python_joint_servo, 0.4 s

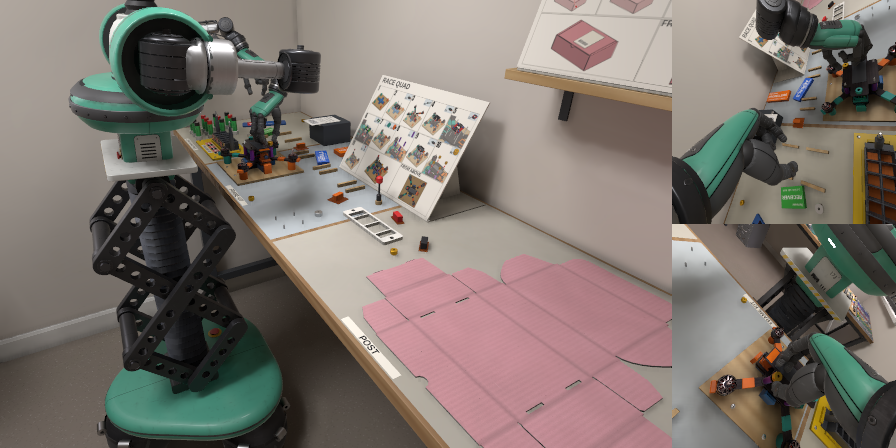R joints 86 -3 -94 73 116 -102 -118, 322 93 95, 0 1 -100, -96 -28 0, 22, tips 15 28 124, 24 66 126, 6 65 125, -10 40 66, -22 40 59. L joints 101 101 -94 118 112 -62 -39, 382 354 185, 0 0 -100, -63 77 0, 21, tips 15 -22 125, 15 -72 125, 6 -43 74, -10 -40 66, -22 -39 60. Torso joints 298. Base. Camera -97 -1147 494, 41 78 -47, 89 -46 -1
right.servo_j([1.507, -0.055, -1.647, 1.280, 2.031, -1.779, -2.056])
right.gripper.move(0.022)
right.move_thumb(0.015, 0.028, 0.124)
right.move_index(0.024, 0.066, 0.126)
right.move_middle(0.006, 0.065, 0.125)
right.move_ring(-0.010, 0.040, 0.066)
right.move_little(-0.022, 0.040, 0.059)
left.servo_j([1.756, 1.759, -1.640, 2.058, 1.959, -1.086, -0.673])
left.gripper.move(0.021)
left.move_thumb(0.015, -0.022, 0.125)
left.move_index(0.015, -0.072, 0.125)
left.move_middle(0.006, -0.043, 0.074)
left.move_ring(-0.010, -0.040, 0.066)
left.move_little(-0.022, -0.039, 0.060)
torso.move(0.298)
base.move(0.000, 0.000, 0.000)

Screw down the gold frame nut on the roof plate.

right.servo_j([1.506, -0.055, -1.649, 1.278, 2.027, -1.778, -2.054])
right.gripper.move(0.018)
right.move_thumb(0.015, 0.031, 0.124)
right.move_index(0.024, 0.061, 0.125)
right.move_middle(0.006, 0.063, 0.125)
left.move_thumb(0.015, -0.021, 0.125)
left.move_middle(0.006, -0.044, 0.074)
left.move_little(-0.021, -0.039, 0.060)
